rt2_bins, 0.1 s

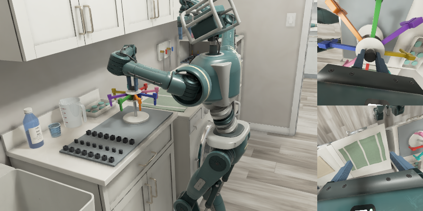R 346 -330 419, 0 0 -100, 0 100 0, 110. L 453 98 199, 0 0 -100, 100 2 0, 30. Base. Camera -471 1254 680, 51 -77 -37, -85 -53 -6

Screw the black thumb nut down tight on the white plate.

0 128 128 128 128 128 128 0 128 128 128 128 128 83 253 128 128 128
